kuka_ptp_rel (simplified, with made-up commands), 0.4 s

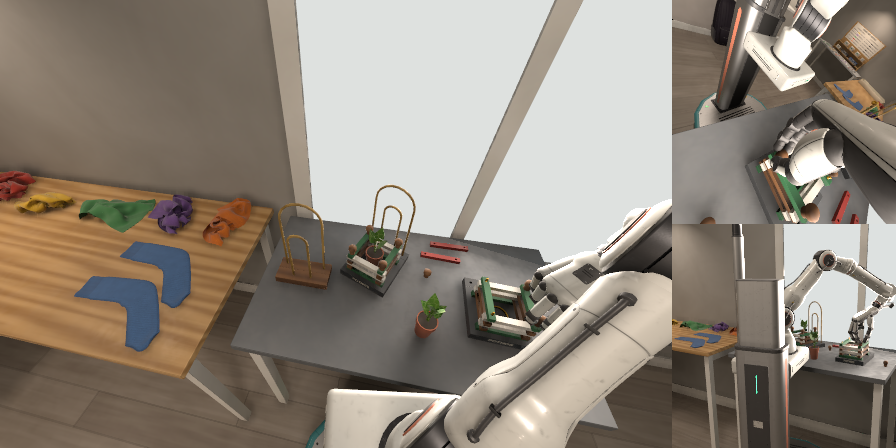R joints 52 34 86 -31 118 153, 356 -363 145, -1 1 -100, -39 92 1, 14, tips 26 52 176, 34 82 177, 9 92 179, -14 61 80, -31 59 73. Torso joints 502. Base. Camera 21 158 792, 71 3 -70, 4 -100 0

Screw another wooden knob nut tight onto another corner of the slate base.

PTP_REL {A1 -1.21, A2 0.23, A3 -0.33, A4 -2.88, A5 0.86, A6 -3.50}
GRIP(26.1)
SET_thumb({thumb_x -1.6, thumb_y -9.4, thumb_z 0.6})
SET_index({index_x 0.2, index_y 7.6, index_z 1.1})
SET_middle({middle_x 0.1, middle_y 3.4, middle_z 0.2})
SET_ring({ring_x 0.6, ring_y -1.4, ring_z 3.9})
SET_little({little_x -0.9, little_y -1.2, little_z 2.9})
